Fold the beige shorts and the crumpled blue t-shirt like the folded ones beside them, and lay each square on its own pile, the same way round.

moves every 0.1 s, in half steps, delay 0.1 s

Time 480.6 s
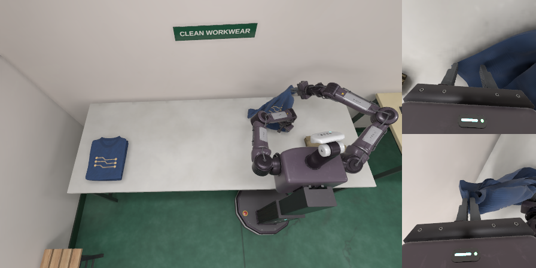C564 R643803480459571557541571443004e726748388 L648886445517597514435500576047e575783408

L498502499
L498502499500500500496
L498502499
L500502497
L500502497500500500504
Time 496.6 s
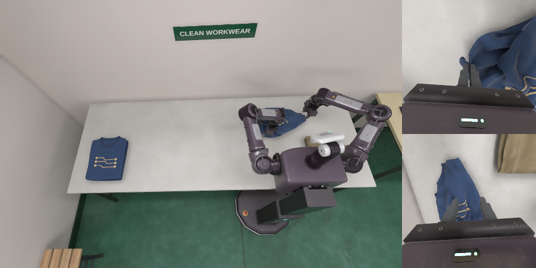C564 R673838449502600508510508401046e722749392 L611871428499600499533501594003e554759407

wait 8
R494500500501498498500
R490502505501492498500
R485504508503486497500
R482508511504482495500
R479510516504478495500
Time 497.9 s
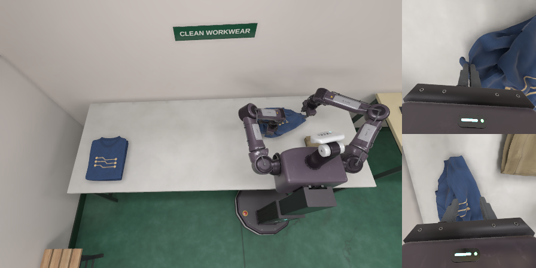C564 R671839451503599510518510402046e720749394 L610871428499600499533501594003e554759407

R473510519505474494500
R470512522507470492500
R470512522507470492500
R470512522507470495500
R470514522507468495500
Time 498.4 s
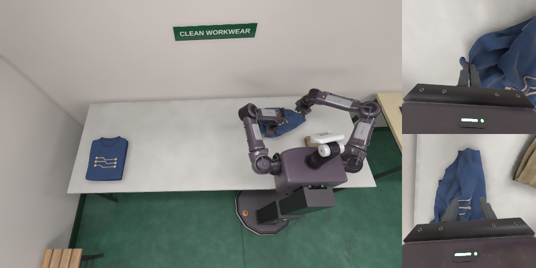C564 R663843457506598516544512411046e712749398 L610871428499600499533501594003e554759407

R470514522507468492500
R470512522507470492500
R469512524507470495500e464502514
R470512522505470494500
R470512522507470492500
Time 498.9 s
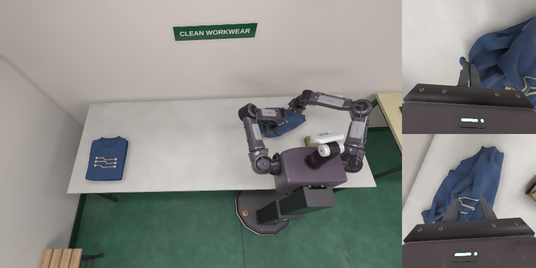C564 R655847464506597524569513429046e704750402 L610871428499600499533501594003e554759407

R469512521508470494500
R469512521507470495500
R470512522505470494500
R470514522507470492500
R469514524507470492500
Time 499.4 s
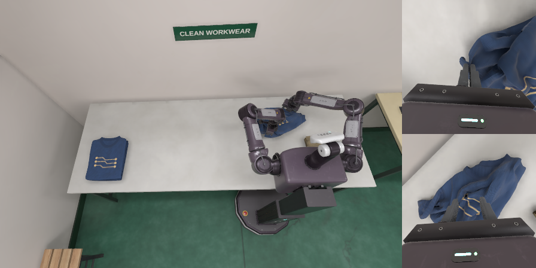C564 R647851471504595530587511453046e695751405 L610871428499600499533501594003e554759407

R470512522505470494500
R472510521507472495500
R479508516507476495500e485522508
R482508511504480495500
R487506510503486497500
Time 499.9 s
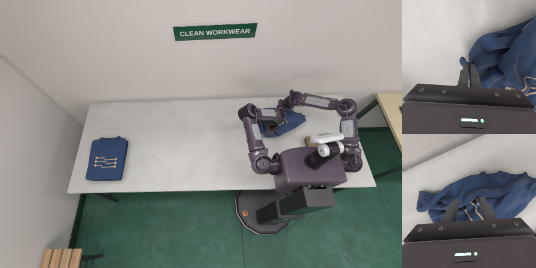C564 R639855477501593536597508478046e689755407 L610871428499600499533501594003e554759407

R489502506503490500500
R494500500503494500500
hold
R500498497500500500500
hold
hold
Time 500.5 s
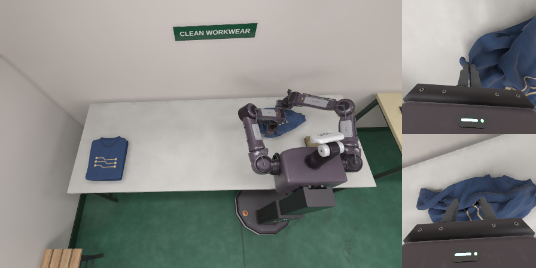C564 R637856479499593537599507484046e687756408 L610871428499600499533501594003e554759407

hold
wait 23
R493506502500498500500
R486514507500496497500
R478524513501492496500
R470530519501490496500e457544510
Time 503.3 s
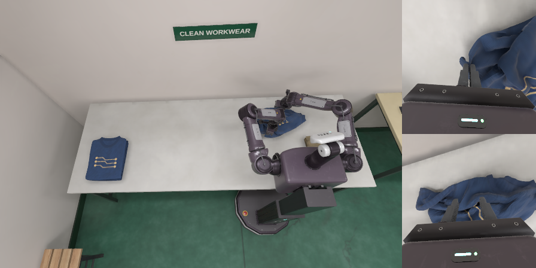C564 R635858480500593537599506487046e685757408 L610871428499600499533501594003e554759407

R470536519501490496500e457556510
R477538517501490496500
R481540516501488496500
R487540515500488497500
R494540513500492497500e470558501
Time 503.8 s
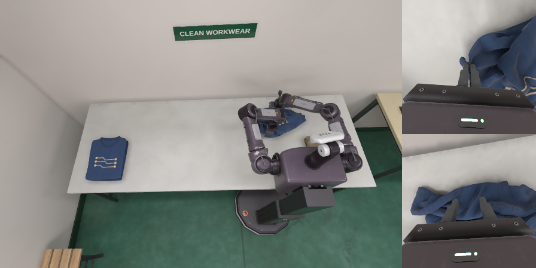C564 R628869486500593537600501497046e674769410 L610871428499600499533501594003e554759407

R497542513501496498500
R501546511501498498500
R501544511
R500534506e471550491
R502520501e484544491
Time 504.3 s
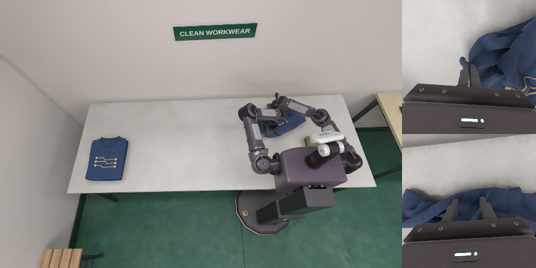C564 R628882490500593537600500501046e667782409 L610871428499600499533501594003e554758407

R504508498e488526495
R503502497
hold
hold
hold
hold
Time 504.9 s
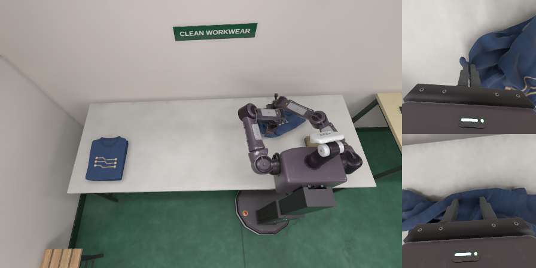C564 R628884491500593537600500500046e665787408 L610871428500600499533501594003e554759407

R505496494
hold
R504498495
hold
hold
hold
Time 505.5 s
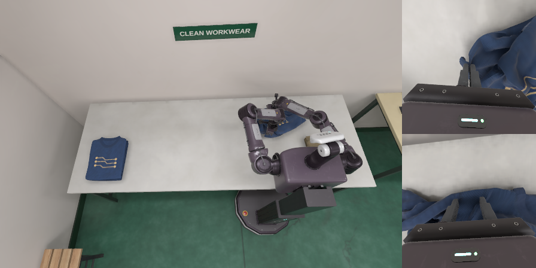C564 R628884491500593537600500500046e666786408 L610871428500600499533501594003e554759407

hold
R503500497
R503502497
R503504497
R501502498
R501502498
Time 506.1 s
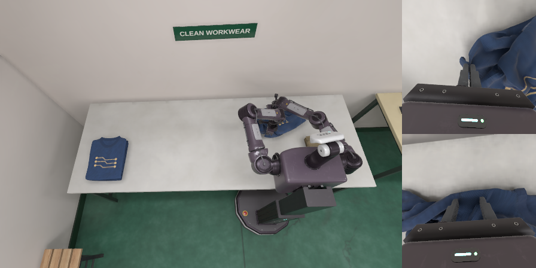C564 R628885491500593537600500500046e665787408 L610871428499600499533501594003e554759407

R501502496
R504504495
R503504497500500500493
R503502497
R503502497
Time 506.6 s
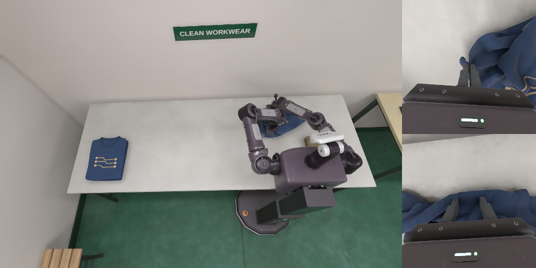C564 R628886492500593537600500500046e663789407 L610871428499600499533501594003e554759407

hold
hold
R502504494
R502504494500500500497
hold
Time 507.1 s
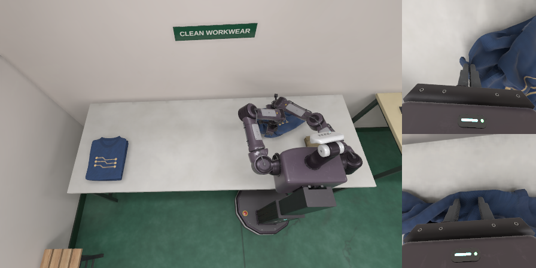C564 R628886492500593538600500500036e662790407 L610871428499600499533501594003e554759407

hold
hold
R502504494499500502495
hold
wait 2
R500504494500500500496
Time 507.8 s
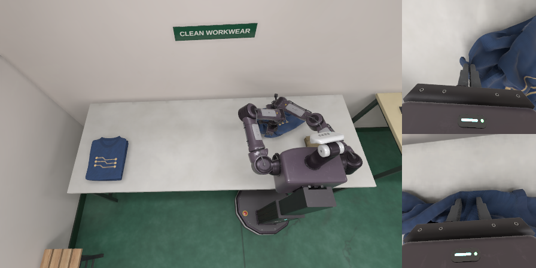C564 R628886492500593537600500500032e662790407 L610871428499600499533501594003e554759407

hold
R501504493
hold
R501506493499498502495
hold
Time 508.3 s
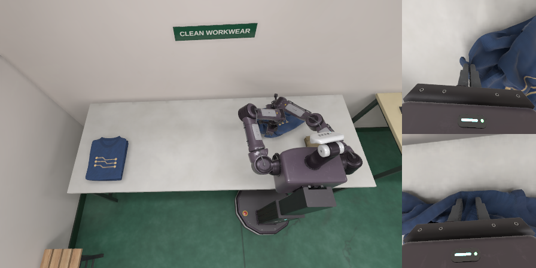C564 R628887492501593538600499500028e662790406 L610871428499600499533501594003e554759407

hold
hold
R502504491500500500495
hold
R502506494
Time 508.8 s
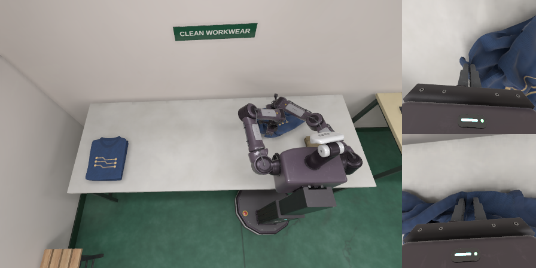C564 R628886492500593538600499501019e662790406 L610871428500600499533501594003e554759407

R501506493499500502500
R502504491499500502491
R501506493499500502491
R501506493500500500495
R502506491500500500495
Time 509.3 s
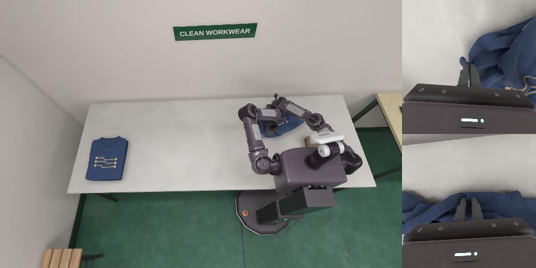C564 R628886492500593538600500501005e662790406 L610871428499600499533501594003e554759407

R504506493
hold
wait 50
R501498496500500500500
hold
hold
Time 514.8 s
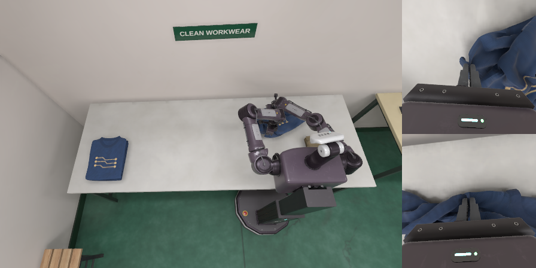C564 R628886492500593538600500500004e662790407 L610871428500600499533501594003e554759407

hold
hold
R502496494
hold
hold
hold
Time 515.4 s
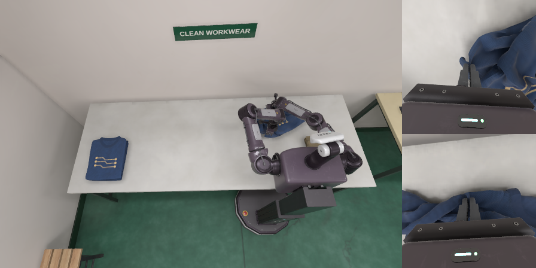C564 R628886492500593538600500500004e662790407 L610871428500600499533501594003e554759407

R501498496500500500506
hold
R502498494
hold
hold
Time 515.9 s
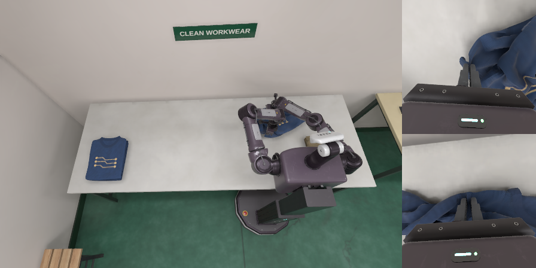C564 R628886493500593537600500501010e661790406 L610871428500600499533501594003e554759407

R502498494500500500497
R502498494500500500495
R502498494500500500495
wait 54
R504498493
hold
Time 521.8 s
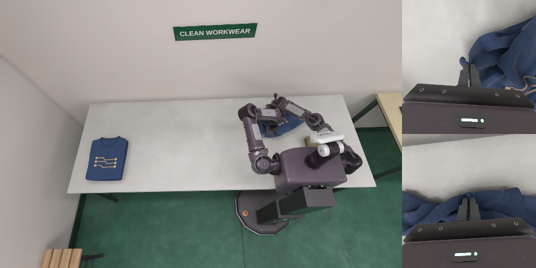C564 R628886493500593537600500500004e661790406 L610871428500600499533501594003e554759407

R504498493
hold
hold
hold
hold
R507496492499502502500 L495496496503504500500
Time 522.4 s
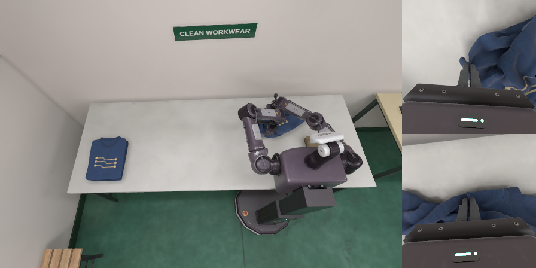C564 R628886492500593537600500500003e662789407 L610871428500600499533501594003e554759407

R509494489497504503500 L491492495503508500500
R511486491497506503500 L488488492503510500500
R509476492496508505500 L484486491504510498500
R512466492496510507500 L480482493507514498500
R513460490496512507500 L477478490507516498500
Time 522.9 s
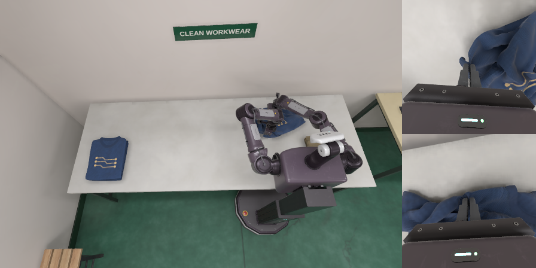C564 R630883491499594535600503495003e666787408 L607869427501600503541497591002e550756405

R516456490493514508500 L475476489506518500500
R516454487492514509500 L471474491507520498500
R517448486494516510500 L467470490510524498500
R520444486492518512500 L464466487510526498500e448484471
R524440484491520511500 L462462489510528498500e436494467
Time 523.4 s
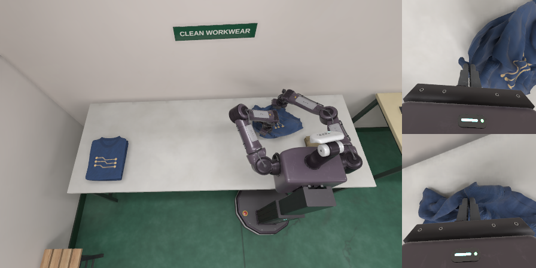C564 R634870489495595530597511480003e676778410 L598862425504599510559490580002e539750400

R526438482490522512500 L461460490510530498500e426502460
R525436480490522512500 L458458493513530498500e428506454
R528438479490522512500 L460456495513530498500e428510449
R528440479491522513500 L460456495510532498500e429516444
R530442478491522513500 L461456496510532498500
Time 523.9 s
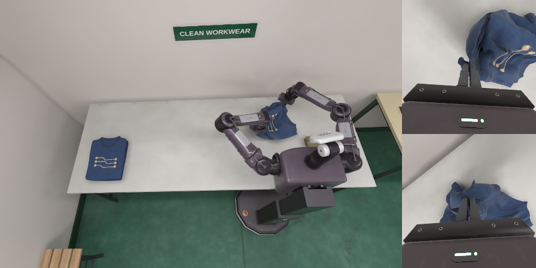C564 R641853485489597523589520459003e689770410 L587850423511598519578480559002e519750387

R531442479491522516500 L462456499513530498500
R532444478494522519500 L462454501514530496500e442522432
R536446473496522520500 L461452503514530496500e447534430
R538448472494522519500 L459452505515530497500
R540450469494522519500 L461452506515530497500
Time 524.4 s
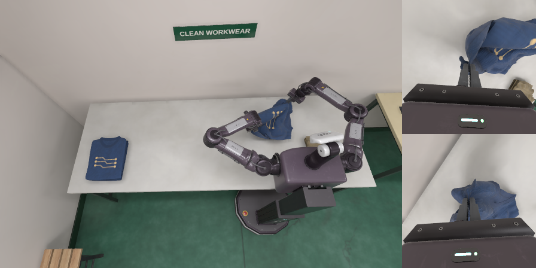C564 R649838479477595521574530440003e706765405 L576838424521594526591471530002e502756367

R541450467496522520500 L461452509515530497500
R543452466494522519500 L461450509513530498500
R544452464494522519500 L461450509513530498500
R541452464496522520500 L461450509515528497500
R541452464494522519500e552498455 L464448508515530497500
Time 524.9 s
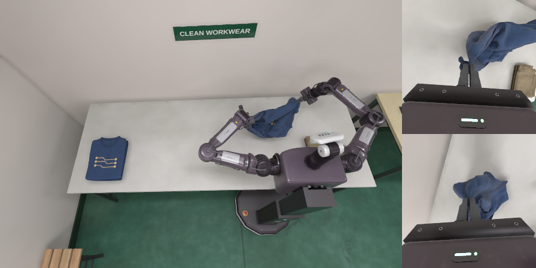C564 R661824470465591523553539425003e725765394 L564824427532589531594466499002e494764350

R540452463494520519500e549496452 L465446507514530496500
R537450463494520519500 L468444507514530496500
R536448465494522519500 L472444505515530497500
R531446466496522520500 L475444505514530499500
R527444465496522520500 L478442505513528498500
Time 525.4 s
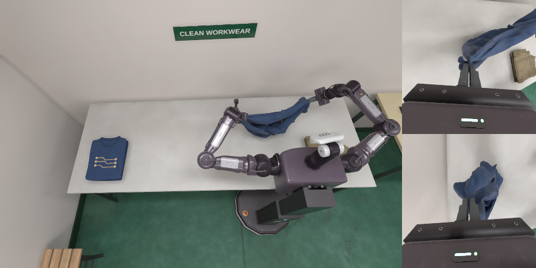C564 R671810460454584527528543414003e739765380 L555809429544583533588466468002e492769341

R523442467494520519500 L482440503514528496500
R520438470494514519500 L482438503517522496500
R518436470494512519500 L483436504518514494500
R516434469494510519500 L485434503518512494500
R516432469494510519500 L485432503518512494500
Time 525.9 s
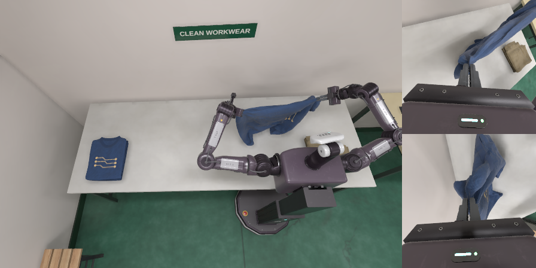C564 R677793452444577531506541409003e747766368 L550792431555576535578469445002e492768341

R515430471496510520500 L485430503518512494500
R515430471496510520500 L486430501518512494500
R516426472494510519500 L487428502518512494500
R513424472494510519500 L487424502518514494500
R512424474494510519500e506488481 L489424501518512494500
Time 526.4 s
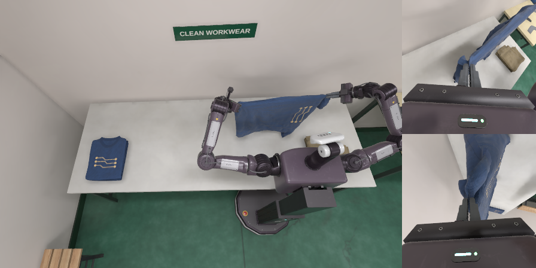C564 R681774444434567534489537408003e750765361 L546772432563566540569476431002e492767341

R512424474496510517500e505484478 L490424502518512494500e505472507
R511426472496510517500e504488483 L490426499516512493500
R509430474496510517500 L491428498515510495500
R507436480497508516500 L496438499514508496500
R507442482497508513500e500488494 L497442500514508496500
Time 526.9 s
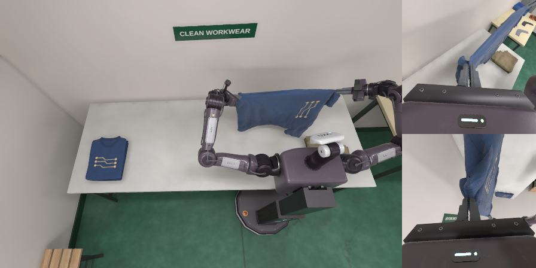C564 R683754438427556538475529408003e751762356 L543752433571556542559484421002e494759343

R506448484498506511500e498486496 L497448500511508496500
R503452484498506511500e498488496 L497454497508506497500
R503460487498506509500e500490494 L497460497508504497500
R503464490499504507500e498490499 L497466497508504497500
R502472491499504507500e497492503 L498474499507504498500
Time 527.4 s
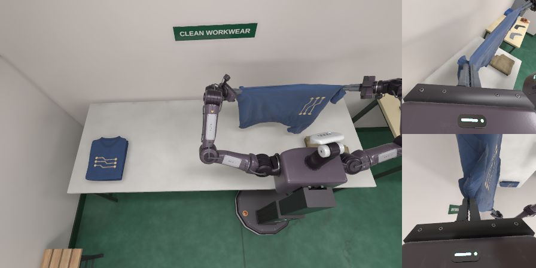C564 R684741434424550541467524409003e751759354 L543739433576549542553490416002e496753345

R502480494e499496502 L498480499
R504488495500502503500
R503496497 L500496497500500500500
L498500496
hold
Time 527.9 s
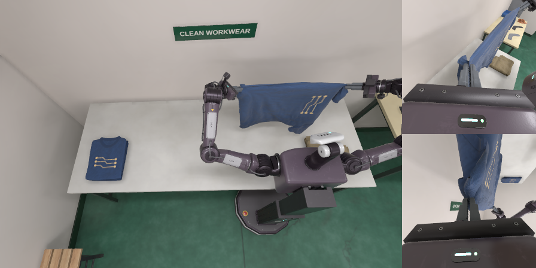C564 R684737433423548542465522409003e751759353 L543735433577548542551492415002e497750346

hold
hold
hold
hold
hold
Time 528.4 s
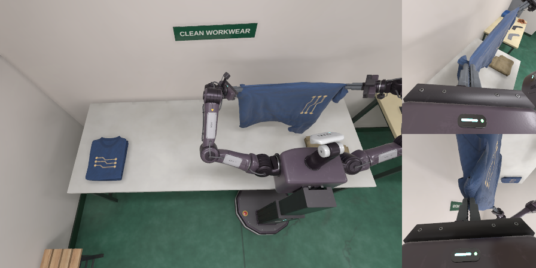C564 R684737433423547542465523409003e751759353 L543736433577548542551492415002e497750346

hold
B498501500
B492504500
B484509500
B476514500
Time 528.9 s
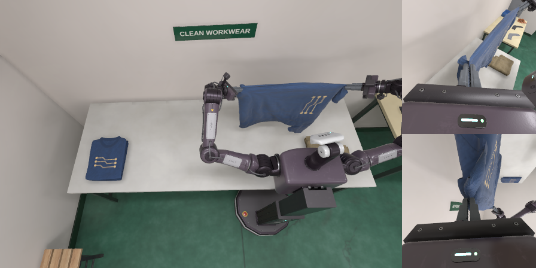C564 R684738432422547542465522409003e750759352 L542736432577548542551492415002e496750344

B468518499
B462522499
B456525500
B452527500
B448529499
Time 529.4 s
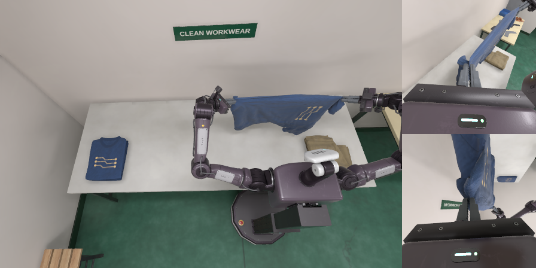C564 R672737410423547542465522409003e740759333 L531735410577548542551492415002e485751326

B445531499
B442532499
B441533499
B442533500
B443532500
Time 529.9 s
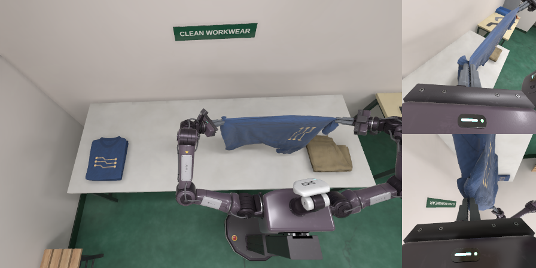C564 R655737378423547542464523409003e723759301 L513735378577548542551492414002e468750295

B445531499
B448529499
B453527499
B459523500
B464520500
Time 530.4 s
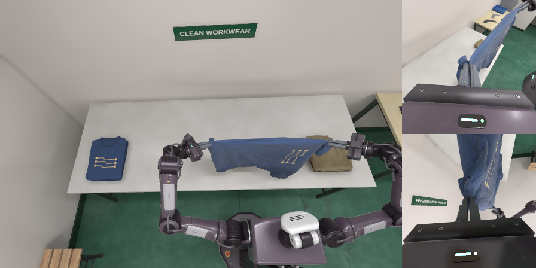C564 R638737348423547543464523409003e706759271 L497735349577548541551492414002e452750265

B470517500
B478513499
B486508499
B493503500
hold
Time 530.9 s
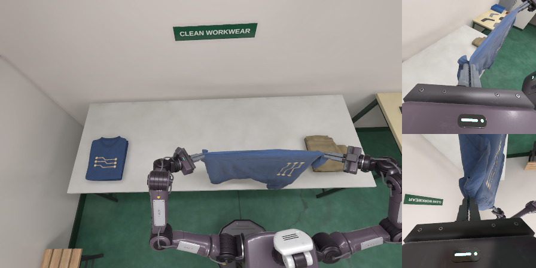C564 R631737335423548543464523410003e697758256 L489735336578548541551492414002e443750251

hold
hold
hold
hold
hold
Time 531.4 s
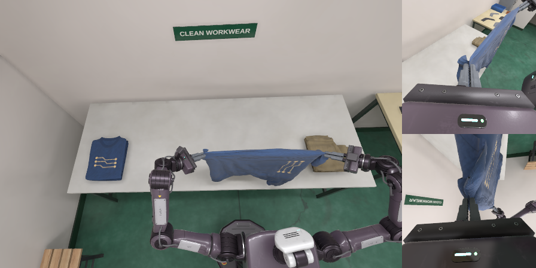C564 R632737336423547542464522409003e697759255 L490736337577548541551492414002e443750250

hold
hold
R501500498 L501498498500500500500
hold
L498500496
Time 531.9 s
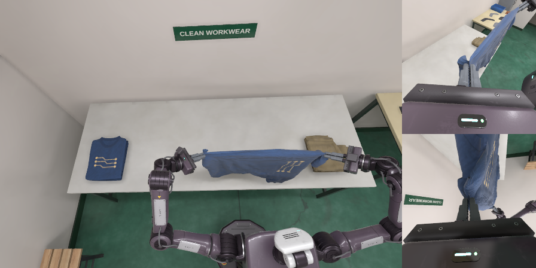C564 R631737335423547542464522409003e697759255 L490735337578548541550492414002e443750250

hold
hold
hold
hold
hold
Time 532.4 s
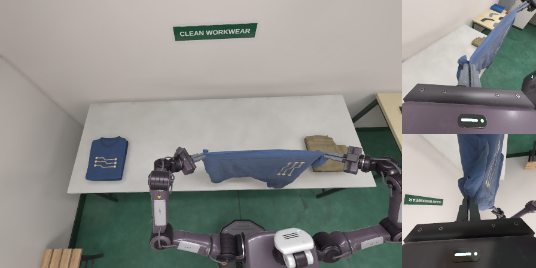C564 R631737335423547542464522409003e697759255 L490735336578548541550492414002e443750250

R504510493 L499512492
R506522487500500500500 L500524484
R507536480500498500500 L501538477
R508548475 L502550470
R510562469498498499500 L503564463497500500500
